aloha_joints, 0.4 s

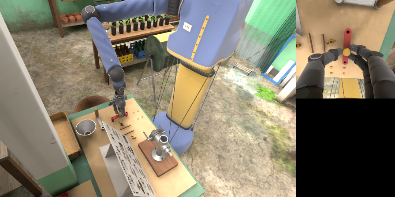R joints 85 33 -112 104 -67 -11 -92, 688 -147 937, 0 -1 -100, -30 -95 0, 17, tips 0 -21 177, 15 20 178, -15 18 179. Torso joints 919. Base. Camera 1257 466 1964, -57 -39 -72, -64 76 9
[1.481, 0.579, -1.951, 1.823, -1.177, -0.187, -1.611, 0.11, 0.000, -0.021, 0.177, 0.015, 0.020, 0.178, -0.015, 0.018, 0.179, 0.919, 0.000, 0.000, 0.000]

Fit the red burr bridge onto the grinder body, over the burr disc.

[1.486, 0.581, -1.949, 1.828, -1.181, -0.184, -1.608, 0.00, 0.000, -0.004, 0.170, 0.015, 0.007, 0.174, -0.015, 0.006, 0.174, 0.919, 0.000, 0.000, 0.000]
